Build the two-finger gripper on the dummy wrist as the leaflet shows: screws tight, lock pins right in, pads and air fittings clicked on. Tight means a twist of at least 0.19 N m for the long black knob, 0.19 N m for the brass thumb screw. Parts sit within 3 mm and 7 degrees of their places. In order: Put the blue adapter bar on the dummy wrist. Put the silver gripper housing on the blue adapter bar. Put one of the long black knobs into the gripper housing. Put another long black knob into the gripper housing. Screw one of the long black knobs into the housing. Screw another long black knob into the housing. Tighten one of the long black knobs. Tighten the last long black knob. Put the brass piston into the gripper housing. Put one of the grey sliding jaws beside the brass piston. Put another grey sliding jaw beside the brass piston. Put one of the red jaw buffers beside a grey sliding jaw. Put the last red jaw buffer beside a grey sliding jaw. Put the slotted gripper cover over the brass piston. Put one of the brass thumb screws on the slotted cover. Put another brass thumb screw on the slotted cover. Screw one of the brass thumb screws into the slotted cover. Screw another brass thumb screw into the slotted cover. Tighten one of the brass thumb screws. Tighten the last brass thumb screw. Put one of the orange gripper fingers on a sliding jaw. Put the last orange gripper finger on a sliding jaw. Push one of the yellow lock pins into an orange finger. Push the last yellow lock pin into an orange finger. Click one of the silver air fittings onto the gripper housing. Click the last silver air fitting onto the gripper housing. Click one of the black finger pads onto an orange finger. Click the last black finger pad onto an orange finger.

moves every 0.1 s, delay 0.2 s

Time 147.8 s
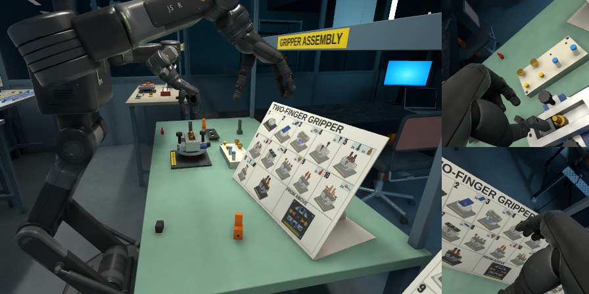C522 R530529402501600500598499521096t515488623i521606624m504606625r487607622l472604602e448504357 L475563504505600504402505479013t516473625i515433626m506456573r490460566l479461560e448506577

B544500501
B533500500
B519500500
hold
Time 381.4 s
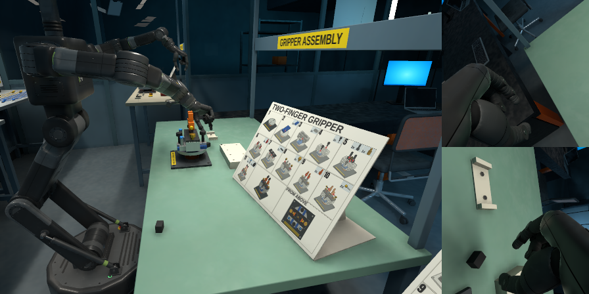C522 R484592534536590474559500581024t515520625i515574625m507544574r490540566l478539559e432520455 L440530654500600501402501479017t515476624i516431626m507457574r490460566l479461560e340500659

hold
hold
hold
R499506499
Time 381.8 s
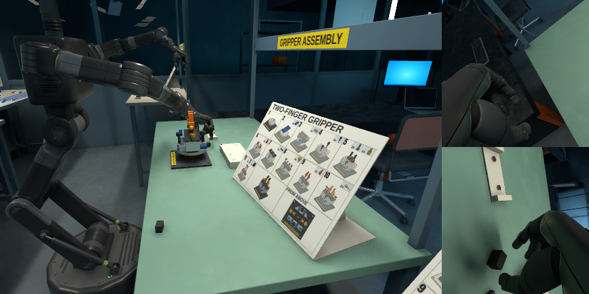C522 R484602534535588469566500575024t515520625i515574625m507544574r490540566l478539559e431526460 L440530654500600501402501479017t515476624i516431626m507457574r490460566l479461560e340500659

R499513499499499501500t500504500i500498500
R499515499
R499511499t500508499i500493499m500500499r500500499l501500499
Rt500502500i500496500m499500500r500500501l501500500
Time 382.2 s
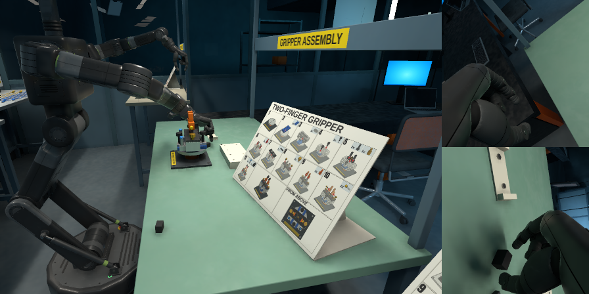C522 R484605533535588469565501576022t515521625i515573625m507544574r490540566l478539559e431528460 L440530654500600501402501479017t515476624i516431626m507457574r490460566l479461560e340500659

R499501499t500505499i500496500r500499500
Rt500499500i500500501m500500501r500500501
Rt500501500i500498500
Rt500503500i500495500
Ri500494500
Rt500504500i500495500
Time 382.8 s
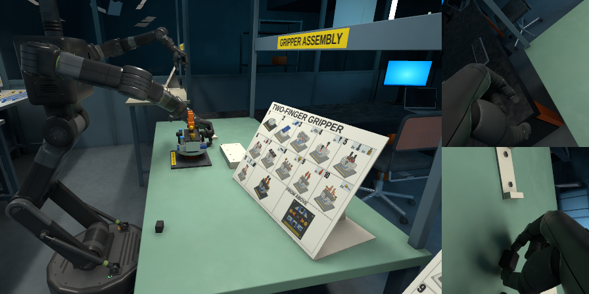C522 R484607533535588469565501576015t515526624i515569626m506544574r490540566l479539559e431530461 L440530654500600501402501479017t515476624i516431626m507457574r490460566l479461560e340500659

Rt500501500i500497499
R499497499t500507498i501493497m500500498r500500498l500500499
R499495498t501512496i502488496m500500497r500500497l500500497
R499493498t501514496i502487496
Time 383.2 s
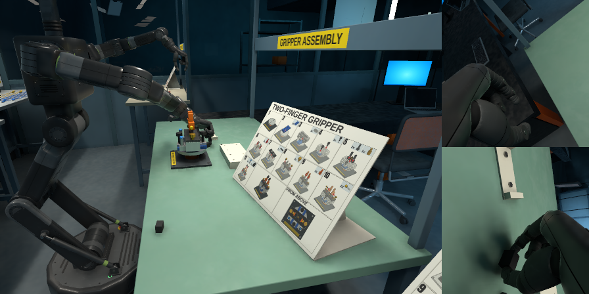C522 R484607534535588469565501576012t515528625i515565626m506544574r490540566l479539559e431530461 L440530654500600501402501479017t515476624i516431626m507457574r490460566l479461560e340500659

R500491499m500500497r500500497
R500488499m500500497r500500497l501501498
R500485499m500500497l501501498e502490499
R499489499m500500497r500500497l500501498e502491501
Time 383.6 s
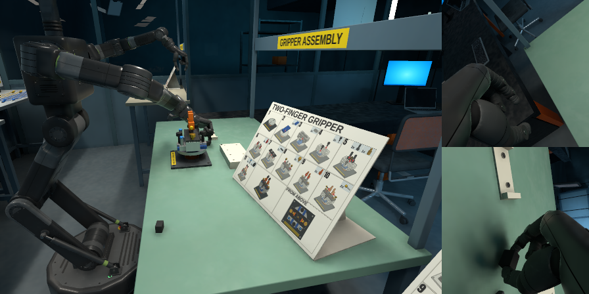C522 R484605533535588469565501576010t515529624i516564625m507544571r490540563l479540557e431529461 L440530654500600501402501479017t515476624i516431626m507457574r490460566l479461560e340500659

hold
Rm500500497r500500497l500500498
hold
Rm500500497r500501498l500501498
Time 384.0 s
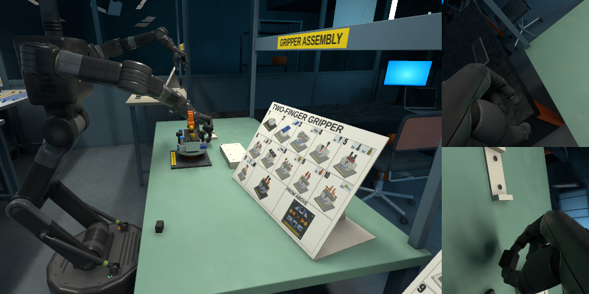C522 R484601533535588469565501576010t515529624i516564625m507544567r490540560l479541554e432526460 L440530654500600501402501479017t515476624i516431626m507457574r490460566l479461560e340500659

R499493498501501500500
R498481497501503501500
R497466492501507502500m500501498r499501499l500500499
R495455486501511505500
R493449480501514506500e500469486
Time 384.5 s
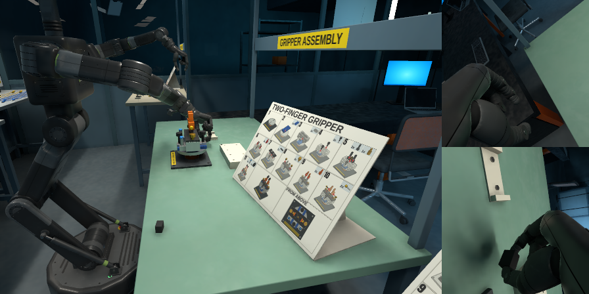C522 R484599533534589469566501575010t515529624i515564625m507544564r491541557l478542552e432524459 L440530654500600501402500479017t515476624i516431626m507457574r490460566l479461560e340500659

R492445475502516507500r500501499e499466485
R490446472502517507500
R488447468502517508500
R487448467503517507500
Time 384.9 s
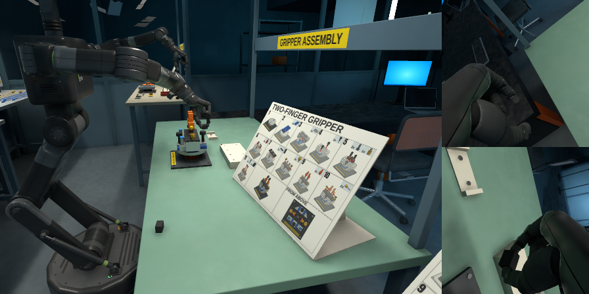C522 R481578525520592465580505560010t515529624i515564625m507545562r490542556l478541551e431510451 L440530654500600501402501479017t515476624i516431626m507457574r490460566l479461560e340500659

R487449465503517507500
R486454463504517507500e488477474
R485461460504516507500e486481472
R487479465503514505500e488488477
